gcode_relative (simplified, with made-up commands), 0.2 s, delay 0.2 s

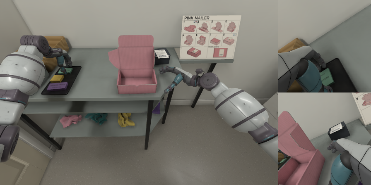R 810 -139 34, -3 89 -46, 100 4 1, 119, tips 21 -33 140, 30 149 141, 5 150 142. L 939 482 35, 1 0 -100, -100 -7 -1, 65, tips 21 -16 153, 29 -101 155, 6 -102 154. Base. Head 0 46. Camera 230 0 527, 70 0 -72, 0 -100 0

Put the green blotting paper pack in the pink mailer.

T2 G91 G1 X0.2 Y0.2 Z-0.7 A0.0 B0.0 C0.0 S66.6
